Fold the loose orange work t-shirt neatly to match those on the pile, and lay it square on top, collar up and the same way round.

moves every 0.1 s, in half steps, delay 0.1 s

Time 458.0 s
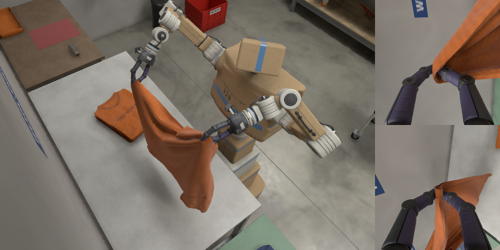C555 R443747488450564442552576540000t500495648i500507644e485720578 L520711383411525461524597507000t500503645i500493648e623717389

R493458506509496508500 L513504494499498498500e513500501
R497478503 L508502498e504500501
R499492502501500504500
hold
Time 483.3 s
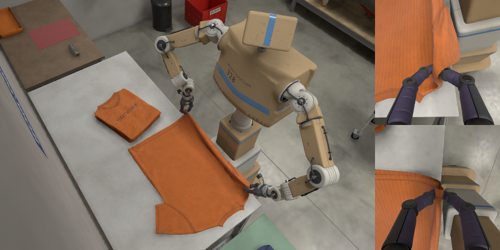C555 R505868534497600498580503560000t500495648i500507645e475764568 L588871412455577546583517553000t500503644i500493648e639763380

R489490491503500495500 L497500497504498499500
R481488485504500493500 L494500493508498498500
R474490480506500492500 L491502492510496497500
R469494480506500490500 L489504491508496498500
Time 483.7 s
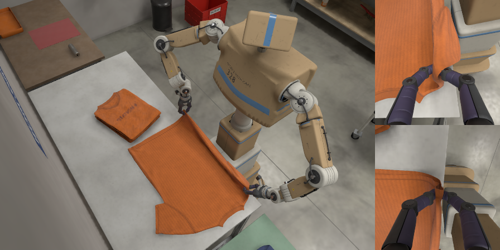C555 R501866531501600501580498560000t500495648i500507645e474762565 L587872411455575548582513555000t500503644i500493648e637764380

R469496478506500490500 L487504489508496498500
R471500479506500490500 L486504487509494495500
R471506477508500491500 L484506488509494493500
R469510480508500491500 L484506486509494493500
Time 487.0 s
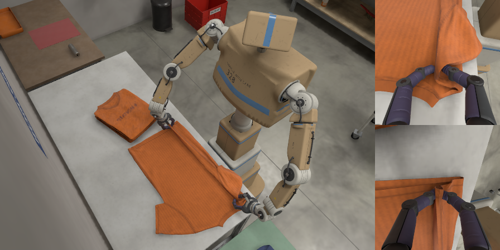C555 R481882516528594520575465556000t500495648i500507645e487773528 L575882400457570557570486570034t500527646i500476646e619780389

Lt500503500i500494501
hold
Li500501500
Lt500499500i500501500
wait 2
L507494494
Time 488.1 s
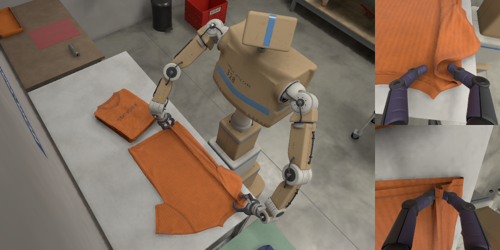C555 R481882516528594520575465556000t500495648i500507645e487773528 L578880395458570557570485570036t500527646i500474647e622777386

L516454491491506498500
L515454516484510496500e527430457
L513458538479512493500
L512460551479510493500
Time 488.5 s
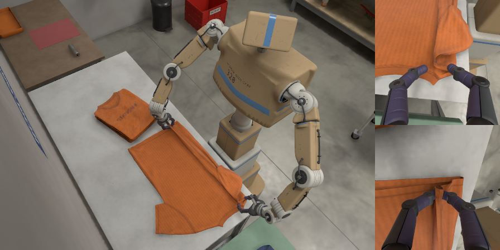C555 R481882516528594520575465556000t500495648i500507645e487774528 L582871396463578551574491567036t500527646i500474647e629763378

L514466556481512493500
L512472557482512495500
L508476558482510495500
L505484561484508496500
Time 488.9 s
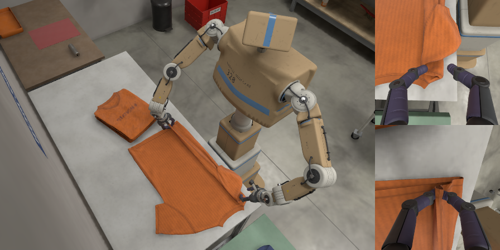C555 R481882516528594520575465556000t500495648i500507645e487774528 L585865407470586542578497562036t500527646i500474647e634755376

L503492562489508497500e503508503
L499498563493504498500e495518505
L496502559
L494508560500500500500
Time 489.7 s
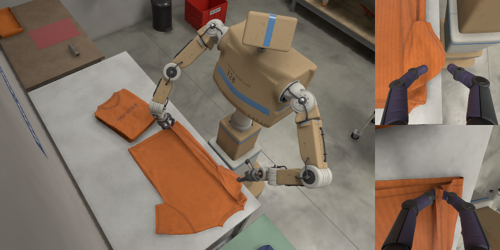C555 R481882516528594520575465556000t500495648i500507645e487773528 L583868430473588538580499560036t500527646i500474647e629765379

L492512531
L497504518
hold
hold
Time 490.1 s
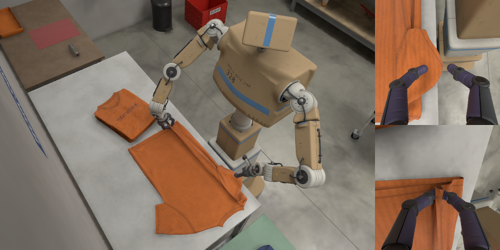C555 R481882516528594520575465556000t500495648i500507645e487773528 L581870435472588538580499560036t500527646i500474647e627767380

L501504504495500504500
R503496503 L502512506488500508500
L502518508482498511500
L503522510477498515500e507528519
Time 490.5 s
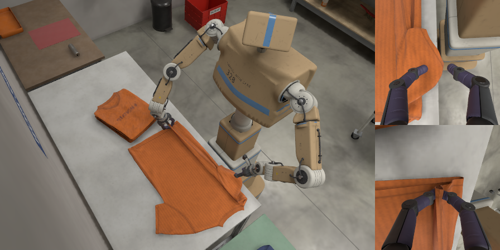C555 R481882516528594520575465556000t500495648i500507645e487773528 L581873435469589533580505560036t500527646i500474647e628770382

L502522508474498518500e508534523
L502522508474498518500
L502522508477498515500
L502522506480498512500
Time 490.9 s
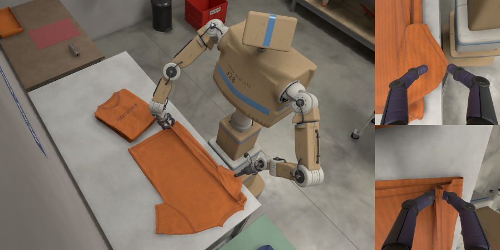C555 R481882516528594520575465556000t500495648i500507645e486773528 L581878436459589517578525558036t500527646i500474647e630778387

L497524505488498508500
L495524504
L494520502
L496514499
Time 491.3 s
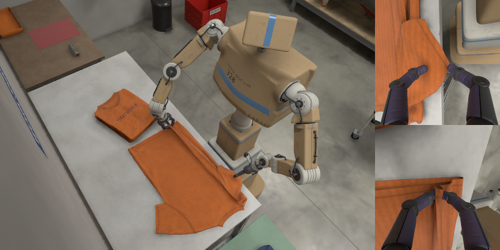C555 R481881516528594520575465556000t500495648i500507645e486773528 L580884437455589510576532557036t500527646i500474647e630783392

L496506501
hold
hold
hold
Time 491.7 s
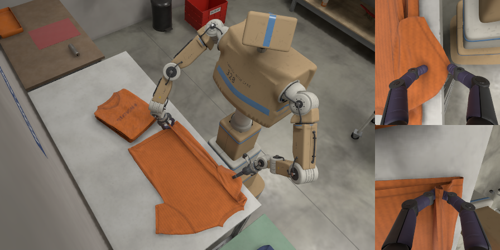C555 R481881516528594520575465556000t500495648i500507645e486773528 L579885437455589510576532557036t500527646i500474647e629783392

L502502501t500495500i500505500
L502504501
L501502502t500495500i500505500
Lt500495500i500505500
Lt500495500i500505500
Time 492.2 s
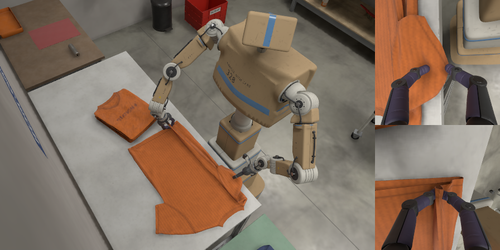C555 R481881516528594520575465556000t500495648i500507645e486773528 L579886436455589510576532557024t500520646i500479647e629784392

Lt500495500i500505500
Lt500495500i500505500
Lt500495500i500505500
Lt500495500i500505500
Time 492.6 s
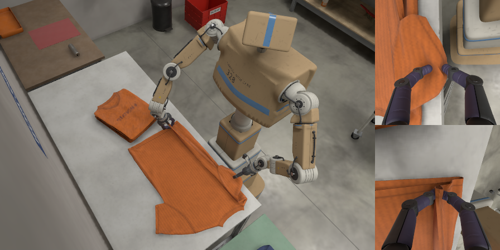C555 R481881516528594520575465556000t500495648i500507645e486773528 L579886436455589510576532557013t500514646i500485647e629784392

Lt500495500i500506500
Lt500495500i500506500
Lt500495500i500506499
Lt500495500i500507499
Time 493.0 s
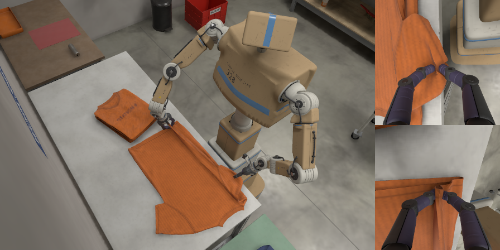C555 R481881516528594520575465556000t500495648i500507645e486773528 L579886437455589510576532557003t500509646i500489647e629784392

Lt500495500i500507499
Lt500499499
Lt500492496i500511495
Lt500479489i500529483
Lt500468480i500542468
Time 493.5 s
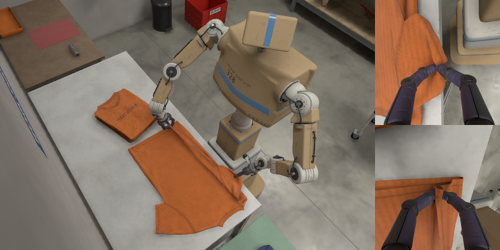C555 R481881516528594520575465556000t500495648i500507645e487773528 L580885437455589510576532557000t500507647i500492647e629784392

Lt500466476i500546463
Lt500466477
hold
hold
hold
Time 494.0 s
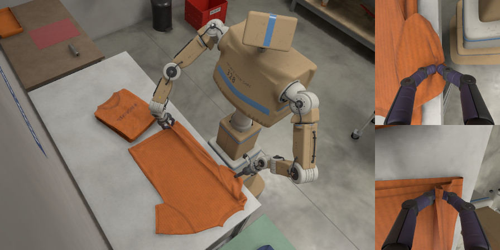C555 R481881516528594520575465556000t500495648i500507645e487773528 L580885437455589511576532557000t500506646i500491647e629783392

Lt500468478
hold
hold
hold
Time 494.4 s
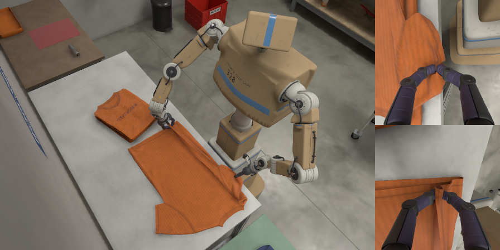C555 R481881516528594520575465556000t500495648i500507645e487773528 L580885437454588511576532557000t500505646i500491647e629783392

hold
hold
hold
hold
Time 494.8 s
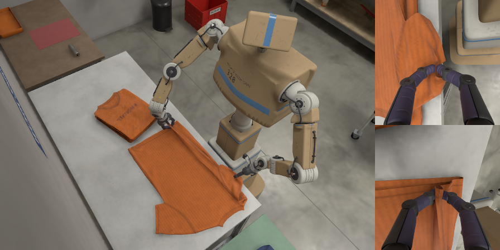C555 R481881516528594520575465556000t500495648i500507645e487773528 L580885437455589511576532557000t500505645i500491647e629783392

hold
Li500546464
L501500502498500501500i500545465
hold
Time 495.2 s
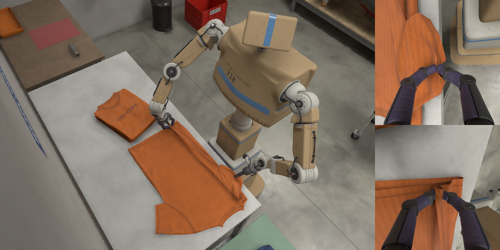C555 R481881516528594520575465556000t500495648i500507645e487774528 L580885437455589510576532557000t500507646i500493646e629784392

Lt500466477
Li500543466
hold
hold
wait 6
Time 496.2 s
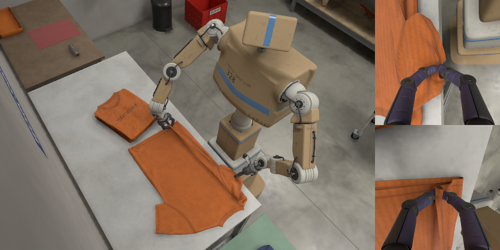C555 R481881516528594520575465556000t500495648i500507645e487773528 L580885437455589510576532557000t500508647i500493646e629784393

L501490502
L502480501
L503468503
L499458502502500499500e500476479
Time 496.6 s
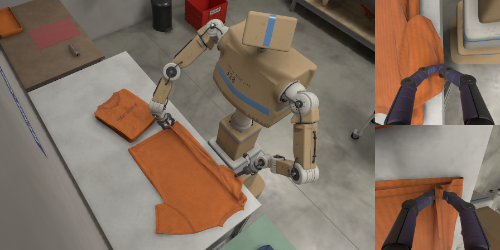C555 R481881516528594520575465556000t500495648i500507645e486773528 L580882437455589510576532557000t500508647i500493646e630782391

L494454500503500497500
L487456498505500495500
L482460495505500495500
L479462491505502495500
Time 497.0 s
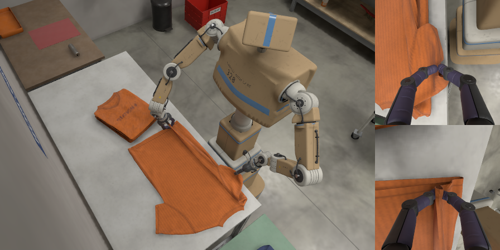C555 R481881516528594520575465556000t500495648i500507645e487773528 L577873436457590512577529558000t500508647i500493646e630776386

L474462489506502492500
L471464487508500491500
L469470486507500490500
L468476484507500490500
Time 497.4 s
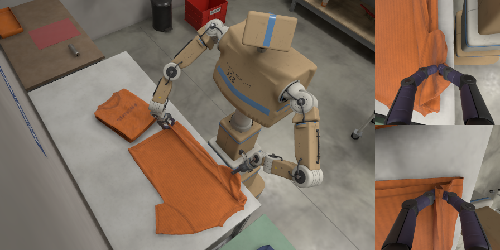C555 R481881516528594520575465556000t500495648i500507645e487773528 L571866433462591517578521558000t500508647i500493645e625770382

L467478480507500490500e458472485
L465478481508500491500e457472487
L465480479508500491500
L465482479506500492500
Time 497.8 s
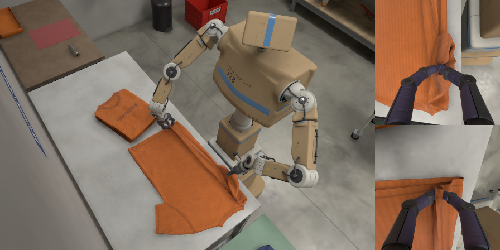C555 R481882516528594520575465556000t500495648i500507645e487773528 L563862428469592523579512560000t500508647i500493645e618764379

L465484481506500492500
L465484481506500492500
L470486483504500493500
L478490490
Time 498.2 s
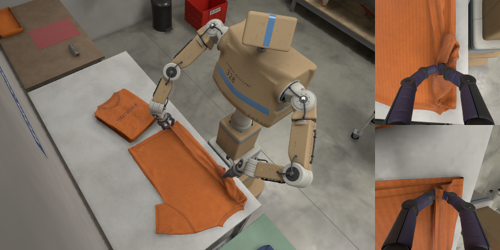C555 R481882516528594520575465556000t500495648i500507645e487773528 L556859424473593526580506560000t500508647i500493645e612761378

L490494494501500498500
hold
hold
hold
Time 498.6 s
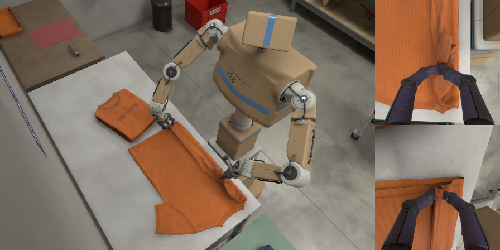C555 R481882516528594520575465556000t500495648i500507645e487773528 L556859423474593527580505560000t500508647i500494645e610761378

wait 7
R503494503e491496505 Le495500497
Re484496509
Re482500511 L501496502e499506496
Re482504511 Le500508494
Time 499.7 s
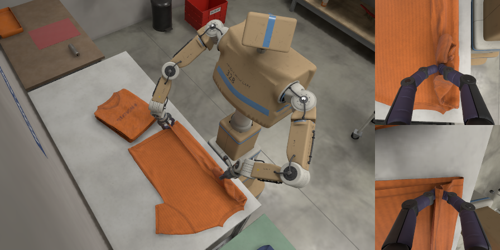C555 R481881516528594520575466556000t500495648i500507645e483773530 L556859423474593527580505560000t500508647i500494645e610761378

Re481506514 Le500510494
Re479508514 Le502512493
Re479508514 L502496501500502500500e502514493
Re479510514 L501496502e502516491
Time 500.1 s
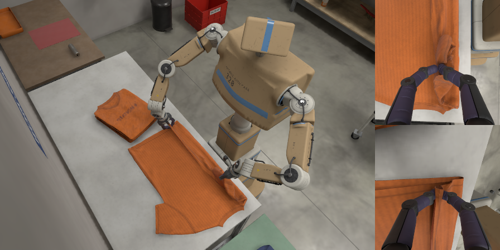C555 R481881516527594520575466556000t500495648i500507644e478774534 L556859423474593526580505560000t500508647i500494645e611764376

Re480512516 Le500516492
Re482514516 Le500518492
Re483516513 Le500518494
Re487516512 Le500518494
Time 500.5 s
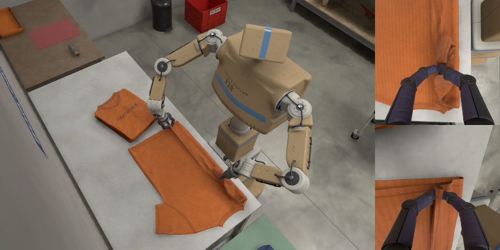C555 R481881516527594520575466556000t500495648i500507644e474777539 L556859423474593527580505560000t500508647i500494645e612768374

Re488516510 Le498518494
Re488516510 Le498516494
Re490518507 Le498516494
Re491516507 L501498502e499514496
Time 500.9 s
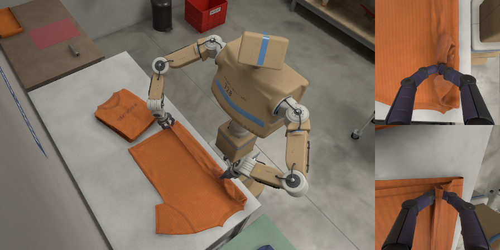C555 R481881516527594520575466556000t500495648i500507644e471780542 L555859423474593527580505560000t500508647i500494645e613772373

R502498501e493514504 Le497514497
Re494514502 Le497512497
Re496512501 L502500501e498510499
R502498501 Le498506499
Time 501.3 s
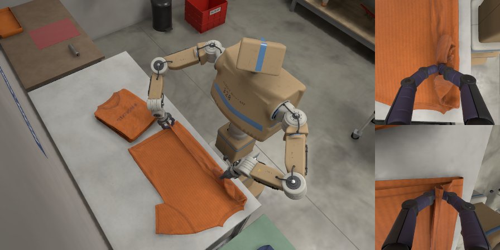C555 R481881516527594520575466556000t500495648i500507644e469783544 L555859423474593527580505560000t500508647i500494645e613774372

R502500501
hold
hold
hold
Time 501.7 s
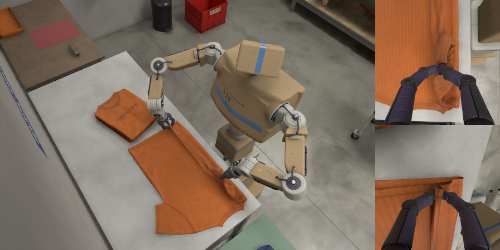C555 R481881516528594520575466556000t500495648i500507644e469783544 L556859423474593527580505560000t500508647i500494645e613774372

hold
L493500498499500498500
L483502492501500496500
L473504485503500495500
L467506480504500493500
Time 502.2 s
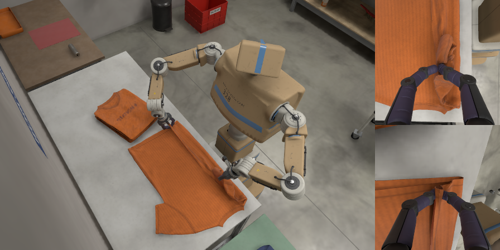C555 R481881516528594520575466556000t500495648i500507644e469783544 L553860422476593527580503559000t500508647i500494645e610774372

L465510479504498491500
L465512479504498491500i500543467
L465514481502500491500
L465516481502500491500
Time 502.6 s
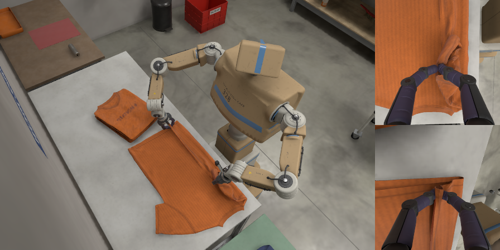C555 R481881516528594520575466556000t500495648i500507644e469783544 L546862417482594530580496560000t500508647i500494645e602775374

L467518480504500491500
L469520480503500489500
L470522482503500489500
L470524483502500491500
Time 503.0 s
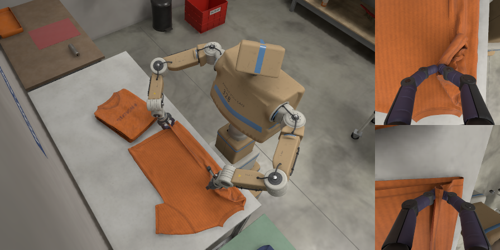C555 R481881516528594520575466556000t500495648i500507644e469783544 L538868412491594533579487559000t500508647i500494645e592777379

L474526482502500491500
L475530484502500491500
L475532486502500491500
L480532487502500491500
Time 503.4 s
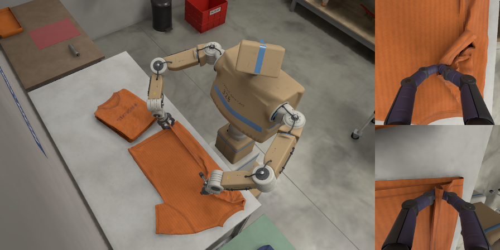C555 R481881516528594520575466556000t500495648i500507644e469783544 L533873409497594535578481559000t500508647i500494645e581780386

L485526490502500491500
L490518493t500465476
hold
L502500499
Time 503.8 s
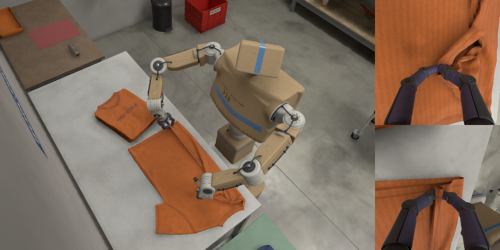C555 R481881516528594520575466556000t500495648i500507644e469783544 L529879407502593536577476558000t500508647i500494645e574784392

hold
hold
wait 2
L505496503
L507496502
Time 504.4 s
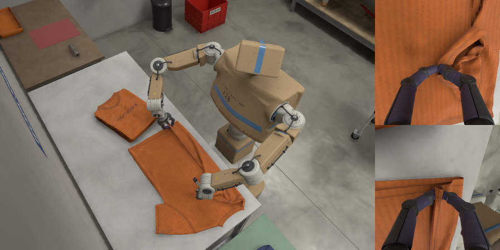C555 R481881516528594520575466556000t500495648i500507644e469783544 L529879407501593536577476559000t500508647i500494645e575783392

hold
L504498501
hold
hold
R502500501 L502508501
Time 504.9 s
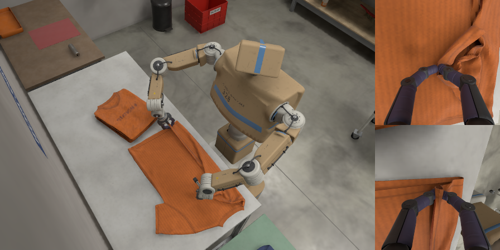C555 R481881516528594520575466556000t500495648i500507644e469783544 L529879406501593536577476559000t500508647i500494645e575783392

R504504501 L502516499
R504504501 L502512499
hold
hold
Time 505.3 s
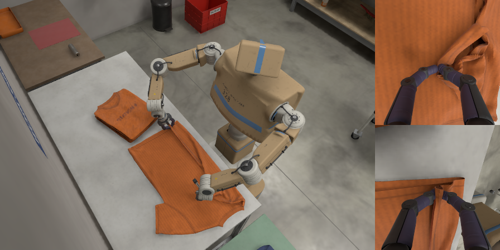C555 R481882516528594520575466556000t500495648i500507644e469784544 L529882406501593536577476559000t500508647i500494645e574785394

hold
hold
hold
R504498499
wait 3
Rt500532478i500463474 Lt500469479i500539472
Rt500514489i500481489 Lt500486490i500520488
Rt500491497i500506500 Lt500507497i500494499
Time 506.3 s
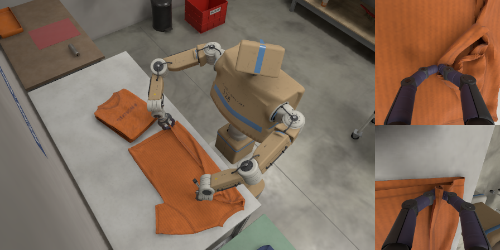C555 R481883516528594520575466556000t500495648i500507645e469784544 L529882406501593536577476559000t500508647i500494645e574785394

Rt500483498i500515502 Lt500514499i500484501
Rt500484499i500519503 Lt500514501i500481503
Rt500489501i500514503
Rt500497501i500505501 Lt500502500i500495501
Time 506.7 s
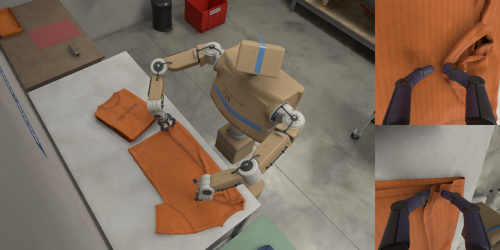C555 R481883516528594520575466556026t500478645i500520646e469784544 L529882406501593536577476559026t500522646i500480646e574785394

hold
Rt500501500i500499500 Lt500499500i500501500
Rt500501500
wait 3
R498490501 L499488496
R496482501 L493478491
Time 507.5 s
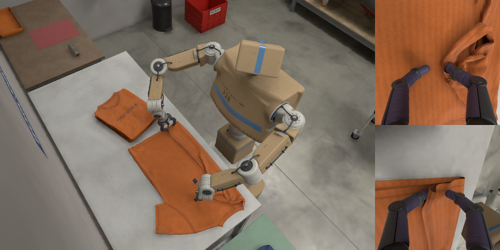C555 R481882516528594520575465556028t500477646i500522647e469784544 L529882406501593536577476559028t500523646i500478647e573785394

R489468499e494472493 L493466490
R482456495e495460491 L499458490
R478448490496500507500 L509456493497502503500
R478448488491500513500 L514458498494502508500
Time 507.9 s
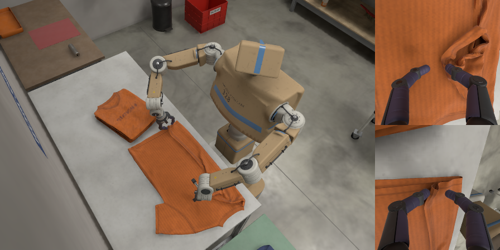C555 R478875515527594520575466557028t500477646i500522647e468777544 L527875403501593536578477559028t500523646i500478647e574780391

R480452489487500518500e490456524 L526464505493500510500
R477452486485500519500e493452525 L532464510492500515500e562478449
R477452486487500518500 L537468514492500515500e565478457
R475452484488500518500 L540468518493500512500
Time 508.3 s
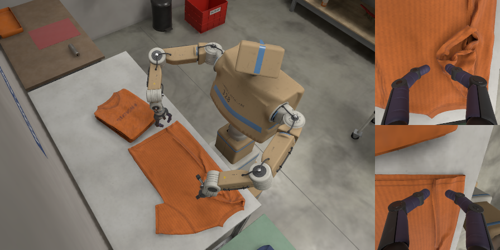C555 R472866512515598510579482559028t500477646i500522647e466767551 L532867404493595529580488559028t500523646i500478647e588775380

R475454484488500516500 L541472520493500510500
R475454484488500516500 L540470518493500510500
R480462487491500513500 L534476515496500507500
R485472490494500510500 L527482513497500505500
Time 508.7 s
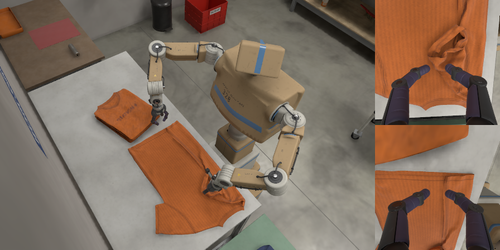C555 R466857508503600502580497560028t500477646i500522647e466762555 L540862408485596524580498560028t500523646i500478647e599773375

R493486496
L507496502
hold
R502496501
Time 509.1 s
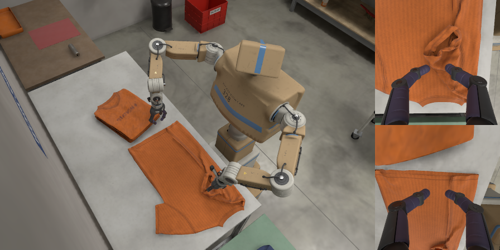C555 R465854507500600500580500560028t500477646i500522647e466761555 L542860409483596523580500560028t500523646i500478647e601772375

L503498503501502502500
L502500506499508502500
L502502508496516501500
L503502510494524502500
